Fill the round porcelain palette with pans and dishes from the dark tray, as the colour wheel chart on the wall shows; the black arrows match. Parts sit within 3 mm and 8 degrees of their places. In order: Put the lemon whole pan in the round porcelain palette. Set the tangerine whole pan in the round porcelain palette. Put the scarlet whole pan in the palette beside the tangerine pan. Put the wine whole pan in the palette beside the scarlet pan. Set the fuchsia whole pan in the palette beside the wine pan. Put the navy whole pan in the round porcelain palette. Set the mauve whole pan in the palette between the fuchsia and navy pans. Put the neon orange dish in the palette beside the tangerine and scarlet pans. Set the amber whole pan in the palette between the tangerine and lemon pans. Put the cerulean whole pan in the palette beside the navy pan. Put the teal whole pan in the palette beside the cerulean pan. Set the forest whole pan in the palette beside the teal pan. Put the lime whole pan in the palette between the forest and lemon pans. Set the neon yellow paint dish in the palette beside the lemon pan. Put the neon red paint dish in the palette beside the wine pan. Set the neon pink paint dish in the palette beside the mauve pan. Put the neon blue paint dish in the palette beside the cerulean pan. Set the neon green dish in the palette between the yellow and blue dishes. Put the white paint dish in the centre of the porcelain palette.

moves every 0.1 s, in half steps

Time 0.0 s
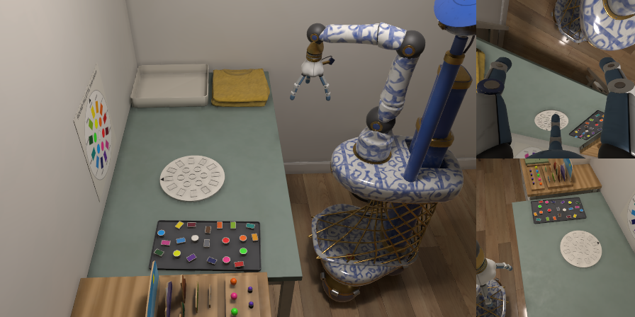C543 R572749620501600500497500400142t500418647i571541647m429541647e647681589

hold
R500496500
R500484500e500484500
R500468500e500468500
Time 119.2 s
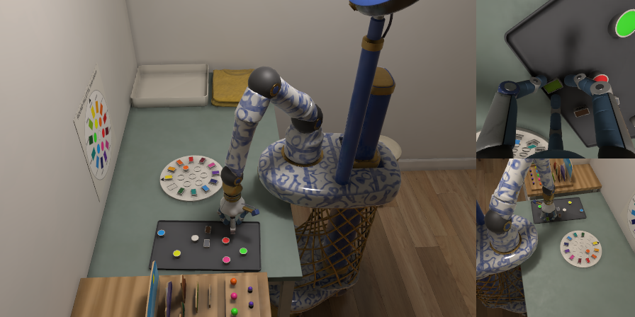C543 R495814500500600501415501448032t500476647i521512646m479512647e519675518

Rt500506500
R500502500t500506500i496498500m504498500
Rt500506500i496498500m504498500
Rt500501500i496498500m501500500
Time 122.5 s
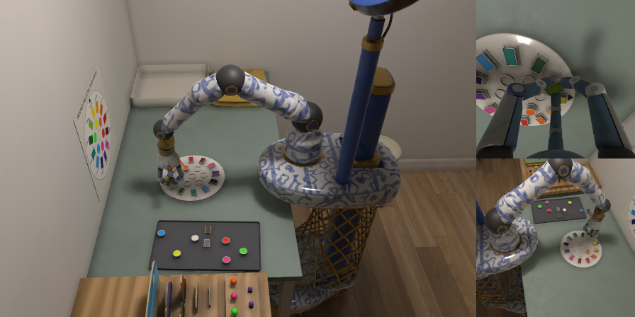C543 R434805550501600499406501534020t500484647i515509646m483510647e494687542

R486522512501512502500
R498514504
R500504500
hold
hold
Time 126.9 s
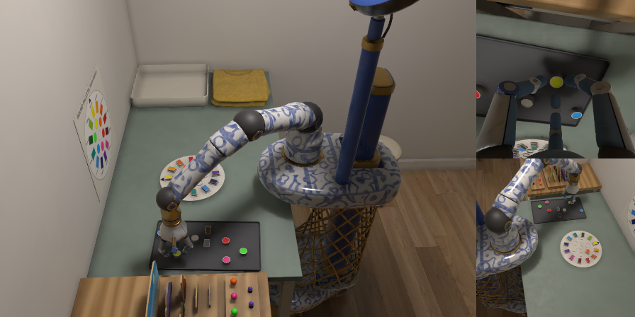C543 R447808469500600500407500535034t500475646i521513646m479512647e508702503

hold
hold
hold
R498506504
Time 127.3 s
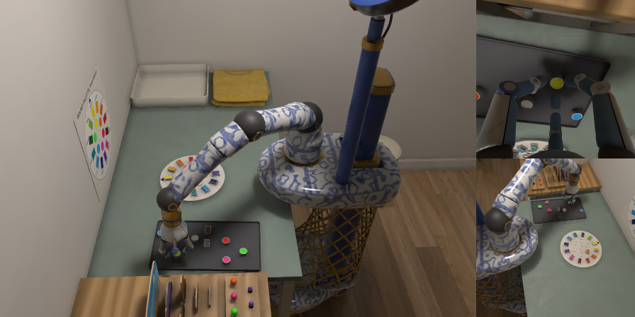C543 R448809469500600500406500535034t500475646i521513646m479512647e508702502

R494514506
R496520505
R498518501t500503500i499499501m503498500
R501514502t500505500i497498501m505497500
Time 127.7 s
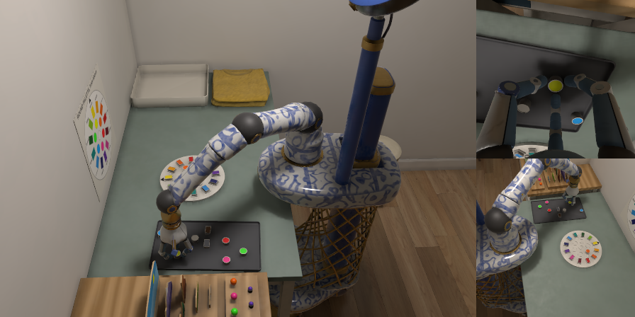C543 R447812470500600500406500535033t500476647i521513646m479512647e507704502

R501508502
Rt500505500i495497500m505497500
R500500500t500505500i495497500m505497500
Rt500502500i495497500m503498500
Rt500502499i496497498m504498498
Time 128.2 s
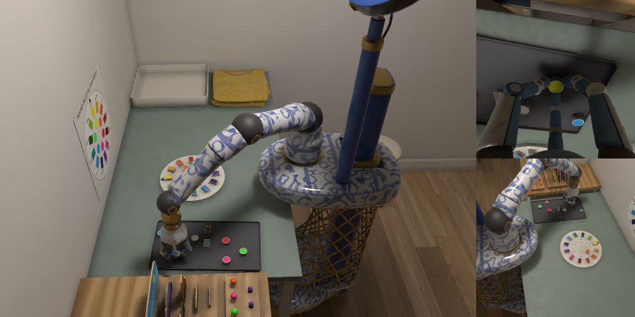C543 R447813470500600500406500535023t500481647i517510648m484509648e506705502

Rt500505497i492495495m508495495
Rt500506497
R500498500i493496496m507496496
R500486500
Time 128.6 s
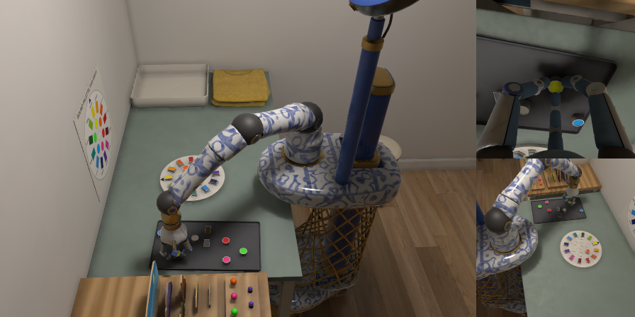C543 R447813470500600500406500535021t500481647i517509647m484509646e506705502

R500474504
R499464523500498500500
R496458546500496500500
R495462576500496500500
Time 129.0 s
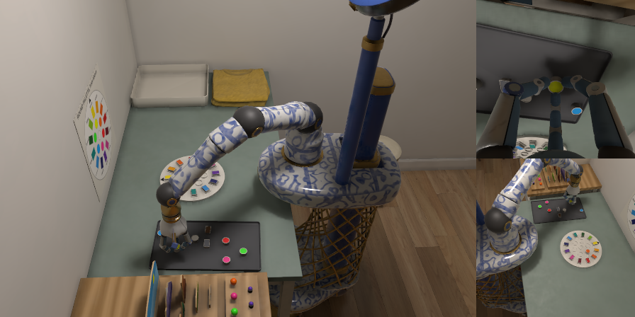C543 R447807475500600499406500534022t500481646i517510647m484509646e507698505

R492470596500496500500
R492480608502496499500
R490486609502496499500
R491488611502494499500
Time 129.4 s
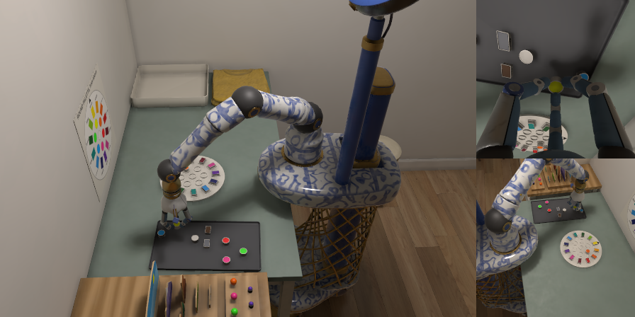C543 R446802494500600499405500532022t500481646i517510646m484509646e506688516

R491490611501494502500
R491492611501496502500
R493494610502496499500
R491498611502496499500
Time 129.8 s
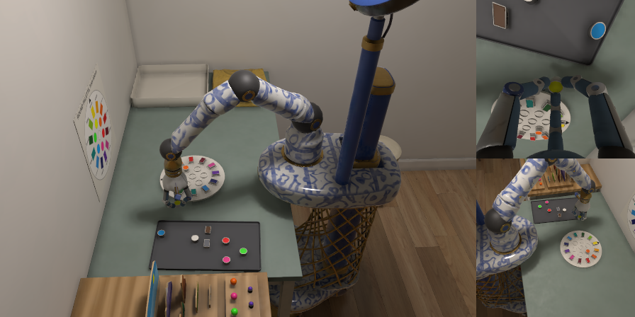C543 R444800520500600499404500528022t500481646i517510646m485509646e504682528

R490500609502496499500
R490502609500496500500
R493504610500496500500
R493508610502496499500
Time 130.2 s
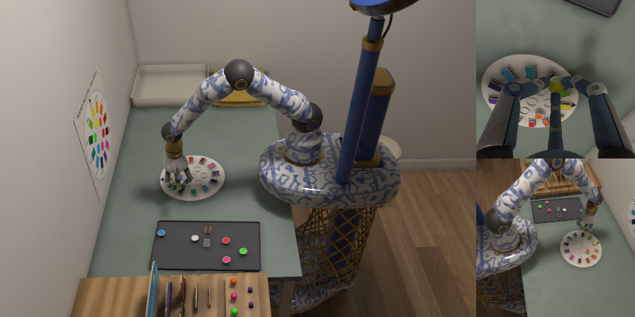C543 R442801543500600499403500525022t500481646i517510646m485509646e500680540

R493512605503494501500
R492516592
R494518575500496500500
R495522544
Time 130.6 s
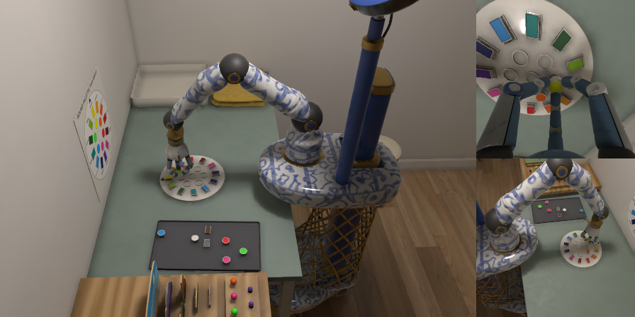C543 R441804562500600500402500521021t500481646i517510646m485509646e496682551

R499522519
R500514504
hold
hold
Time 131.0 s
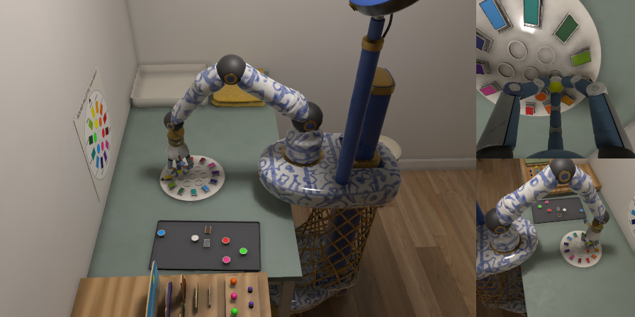C543 R441807565500600500402500521021t500481646i517510646m485509646e495684552

hold
R502510499m506496497e495506491
R502520499
R502520499
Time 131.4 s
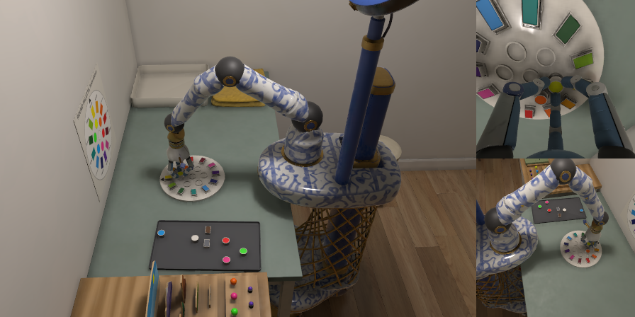C543 R441810565500600500402500521022t500481646i517510646m484509646e494685551

R501512502t500505498i495498498m504497498
R501508502t500502499i498499499m502499499
R500504500500498500500t500499500i501500500m500501500
Rt500498500i501500500m499501500
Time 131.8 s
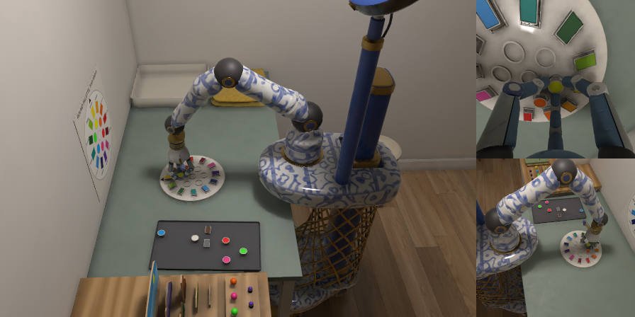C543 R441811565500600500402500520024t500480647i518510647m484509647e493686552

Rt500498500i502501500m498501500
Rt500497500i502501500m498501500
Rt500496500i504502500m496502500
R500500500i503502500
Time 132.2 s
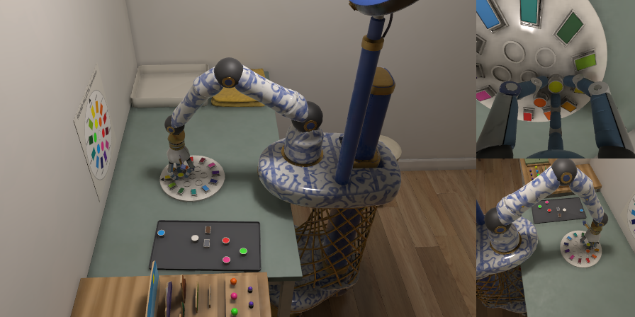C543 R441811565500600500402500520029t500477647i520511647m481511647e493686552

Rm497502500
R500496500
R500486500
R505476493
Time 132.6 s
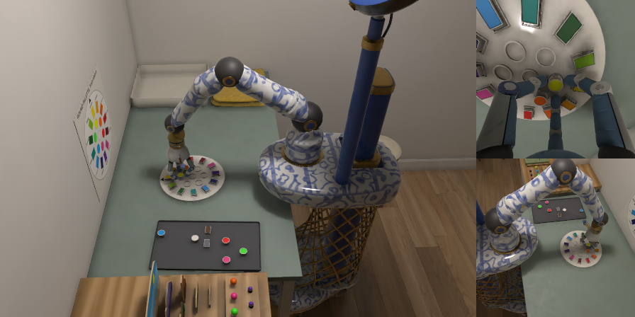C543 R441809565500600500402500520034t500475647i522513647m479512647e493686552

R516468475
R528468452
R543474430
R551482416
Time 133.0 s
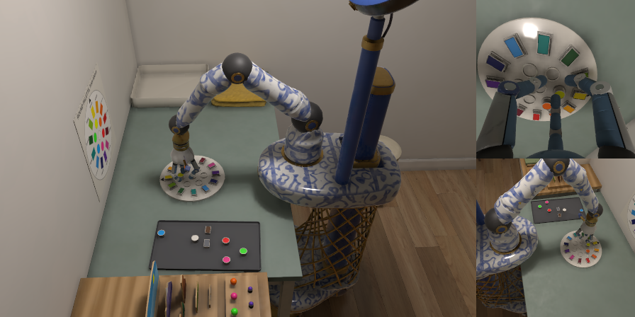C543 R448804553499600500402499520034t500475647i522513647m479512647e499679546

R555486411
R554490409
R556494408
R556496408
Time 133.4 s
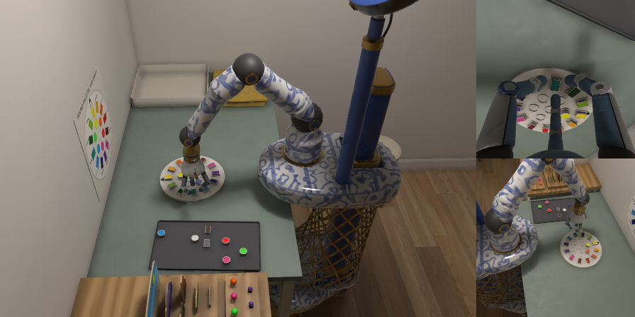C543 R460802534499600500402499520034t500475647i522513647m479512647e508674536

R554498409
R554500409
R553502408499498498500
R556504408
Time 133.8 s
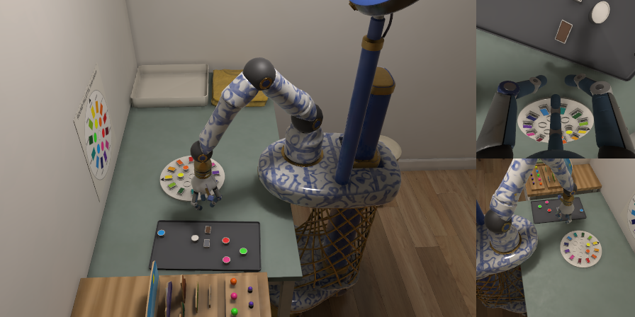C543 R469802517500600500402500520034t500475647i522513647m479512647e515672526

R554506409
R554508409
R553510410
R551514416
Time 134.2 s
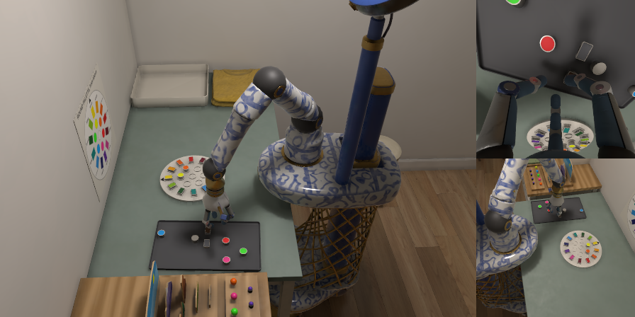C543 R481804497500600500402500519034t500475647i522513647m479512647e523673516

R545518429
R535518444
R521516465
R511514482
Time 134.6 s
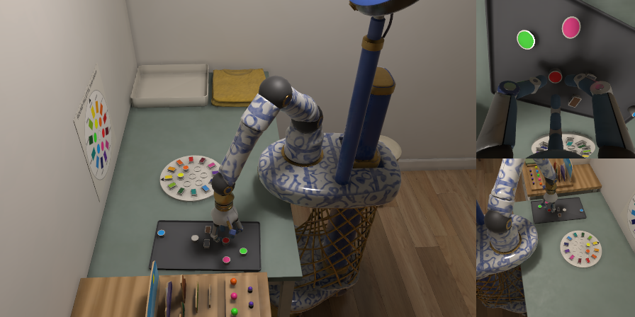C543 R488808485500600500402500519034t500475647i522513647m479512647e527677509

R503508494
R501502497500498500500
R500500500
hold
hold
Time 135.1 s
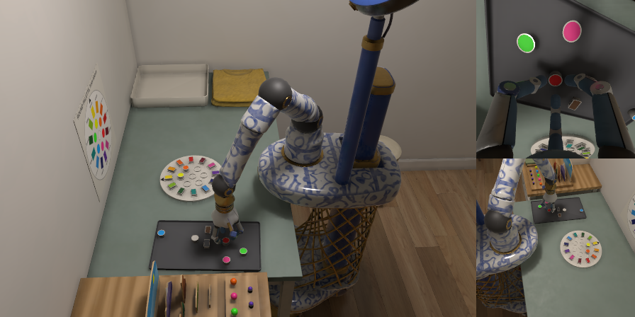C543 R488809484500600500402500519034t500475647i522513647m479512647e526678508

R501510497
R502520496
R501520497
R500514500t500503500i497498500m503498500
